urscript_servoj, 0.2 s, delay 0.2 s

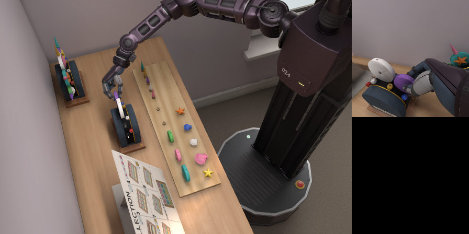R joints 66 72 -89 66 146 -27 -12, 549 -424 168, 24 62 -75, 93 -36 0, 6, tips 13 28 104, 21 47 106, 6 47 104, -9 36 47, -18 35 43. Torso joints 696. Base. Camera 863 304 1215, -34 -42 -84, -77 64 0
servoj([1.1465, 1.2642, -1.5593, 1.1577, 2.5516, -0.4644, -0.2117])
rq_move(236)
set_thumb([0.013, 0.028, 0.104])
set_index([0.021, 0.047, 0.106])
set_middle([0.006, 0.047, 0.104])
set_ring([-0.009, 0.036, 0.047])
set_little([-0.018, 0.035, 0.043])
set_torso([0.696])
set_base([0.000, 0.000, 0.0000])

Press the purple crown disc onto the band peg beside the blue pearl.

servoj([1.1083, 1.2571, -1.5044, 1.1638, 2.4956, -0.4688, -0.1734])
rq_move(255)
set_thumb([0.016, 0.050, 0.095])
set_index([0.017, 0.034, 0.100])
set_middle([0.005, 0.036, 0.099])
set_torso([0.694])
set_base([0.000, 0.000, -0.0003])
